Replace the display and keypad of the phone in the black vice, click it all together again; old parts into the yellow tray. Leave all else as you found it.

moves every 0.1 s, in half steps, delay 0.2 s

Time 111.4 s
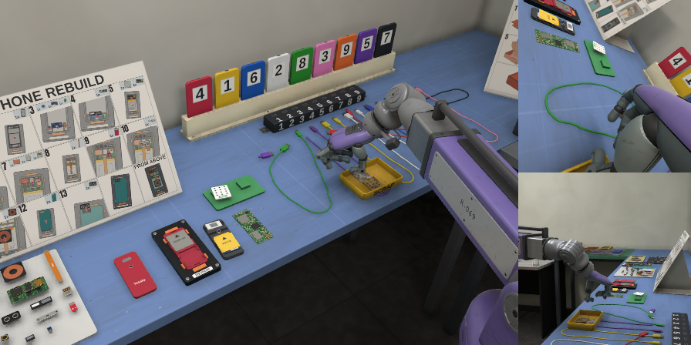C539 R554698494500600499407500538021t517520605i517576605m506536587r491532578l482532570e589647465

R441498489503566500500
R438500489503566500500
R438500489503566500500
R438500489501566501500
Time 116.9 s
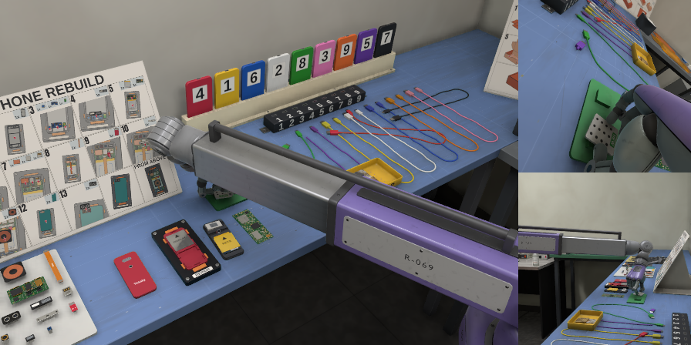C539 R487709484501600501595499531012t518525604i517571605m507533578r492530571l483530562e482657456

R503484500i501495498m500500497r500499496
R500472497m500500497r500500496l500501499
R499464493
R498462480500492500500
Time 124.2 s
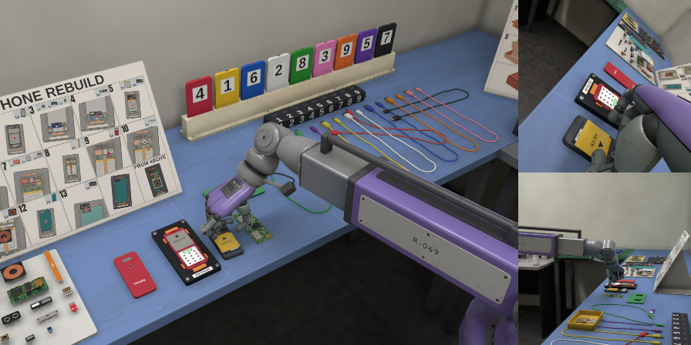C539 R493705446499600499412498452022t516519606i517577605m506536586r491532578l482532570e533653445

hold
hold
hold
R500500500
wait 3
R500506500
R500514500
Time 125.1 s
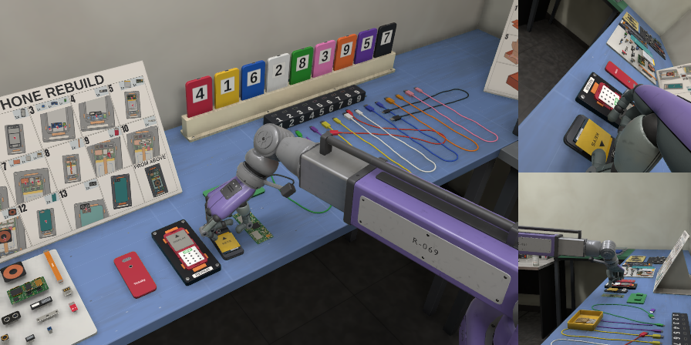C539 R493705446499600499412498452022t516519606i517577605m506536586r491532578l482532570e533653445

R501518499
R503520500
R503516500
R500512500
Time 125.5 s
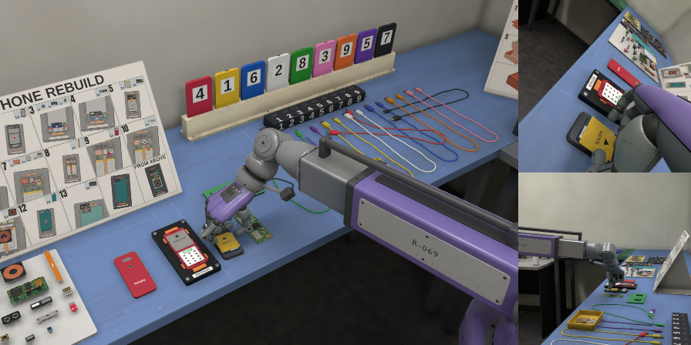C539 R493709446499600499412498452022t516519606i517577605m506536586r491532578l482532570e533656445

R500506500
hold
hold
Rt500503499i500496500
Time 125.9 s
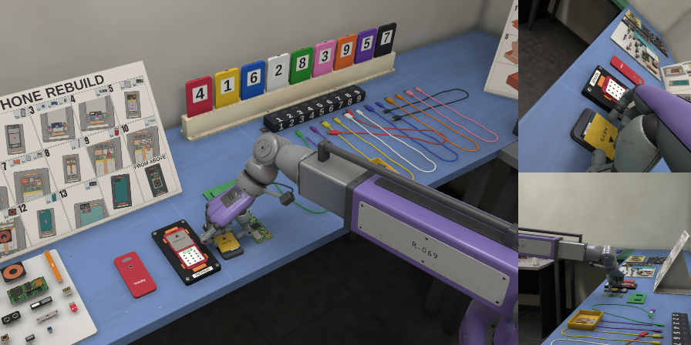C539 R493710446499600499412498452022t516519606i517577605m506536586r491532578l482532570e533658445

Rt501504498i501495500
Rt501504499i501495500
Rt501504499i501495500
Rt500502500i500498499m500500499r500499499l501500500
Rm500499496r500499496l501499497
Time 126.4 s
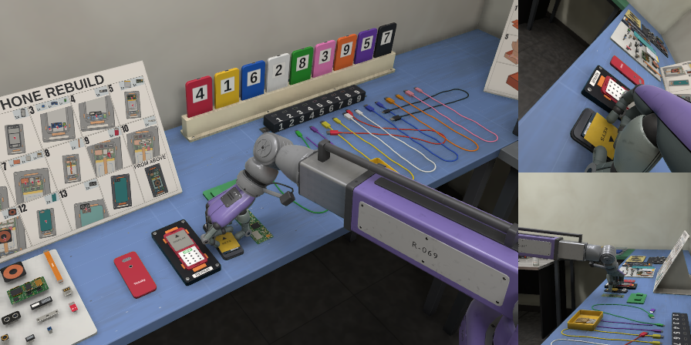C539 R493710446499600499412498452016t517523604i517572605m506536586r491532578l482532570e533658445

Rm500498496l501499496
Rt500503499i500497499m500498496r500499496
Rm500499496r500499496l501500497
hold
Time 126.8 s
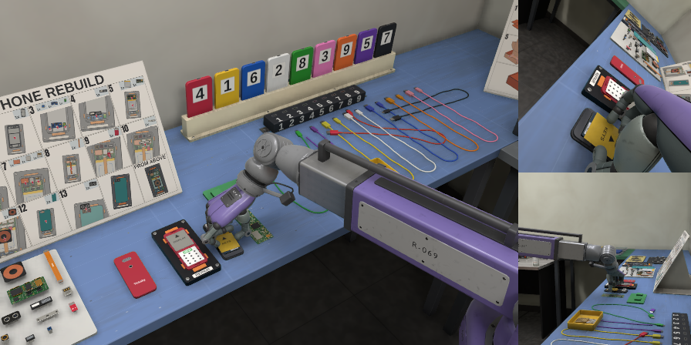C539 R493710446499600499412498452015t517523605i517572605m506535582r492531575l482531566e533658445

Rr500499496
R501496499
R501490499
R500482500
R500472500
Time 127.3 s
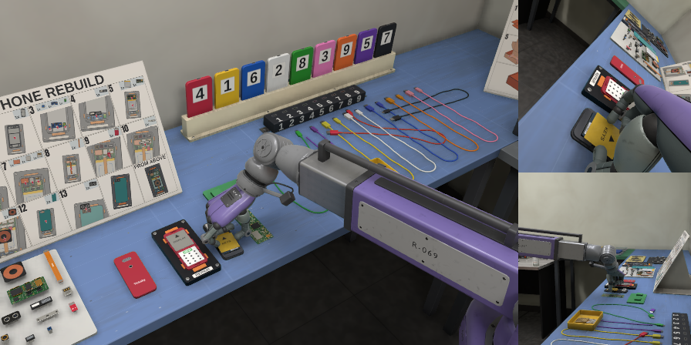C539 R493710446499600499412498452015t517523604i517572605m506534579r492529571l483531564e533657445

R490464492
R475460482500496500500
R456468470500492500500
R440482458500490500500
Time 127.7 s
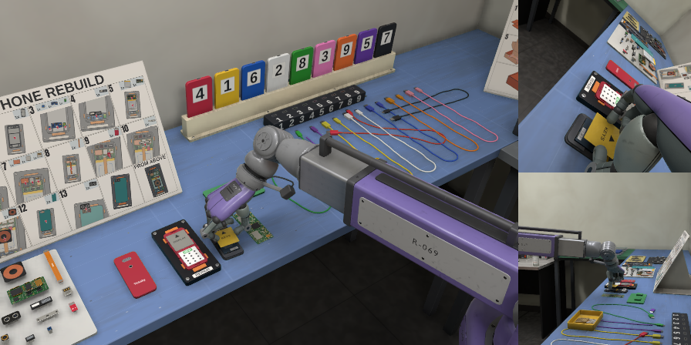C539 R491704445499600499412498452015t517523604i517572605m506534579r492529571l483531564e531652444

R435500456500490500500
R444512462499490501500
R462520473
R481522485
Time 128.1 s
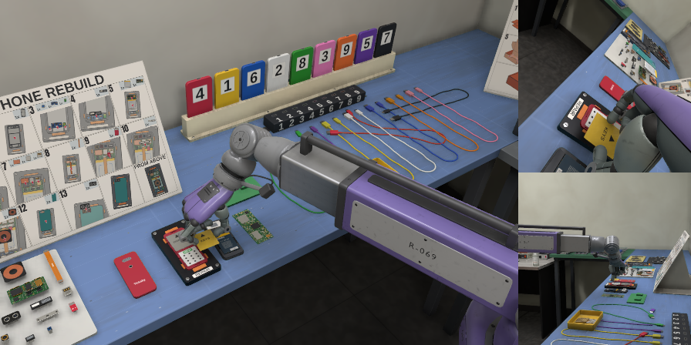C539 R479702437499600499416499446015t517523604i517572605m506534579r492529571l483531564e519651439

R495516494501500501500
hold
hold
hold
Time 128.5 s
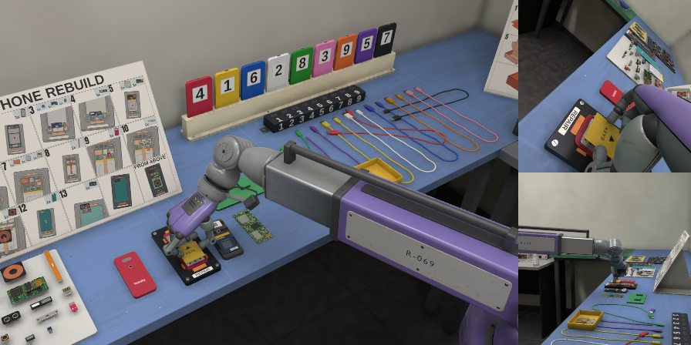C539 R475706434499600499417499444015t517523604i517572605m506534579r492529571l483531564e516654438

hold
R504504502500496500500
R506508503500492500500
R506512503
R503510500
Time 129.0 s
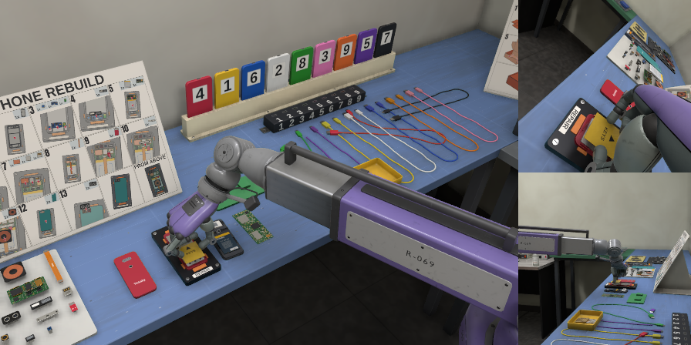C539 R475706434499600499418498443015t517523604i517572605m506534579r492529571l483531564e516655438

R499506499
R497502497t500502499i501498500m500499499r500500499
Rt500501500i500499500m500500499
Rt500499500i500501500m500500501r499500500
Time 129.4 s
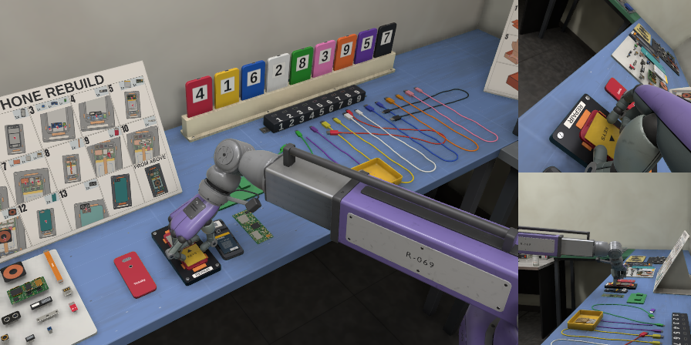C539 R475708435499600499419498442015t517524604i517572605m506534579r492529571l483531564e516656439

Rm500500501r499500500
Rt500499501i500502500r500500499
Rt500498501r500500499
Rt499497501i499505500
Rt499497501i499505500
